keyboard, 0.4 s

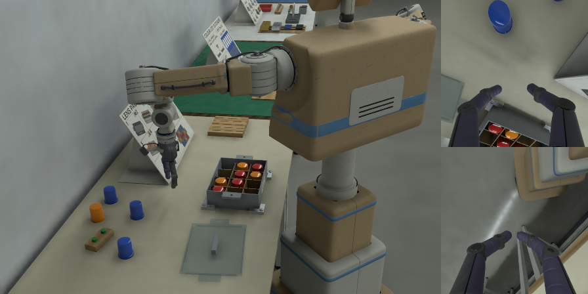R 486 837 1706, -1 100 0, -95 -1 -31, 8, tips 0 -13 146, 0 12 146. L -195 839 1395, 0 100 2, -37 -2 93, 44, tips 0 30 146, 0 -30 146. Base. Camera 933, -2 46 89, 100 4 0

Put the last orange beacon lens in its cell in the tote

L> a93 f6 s28 k4 e1 j8
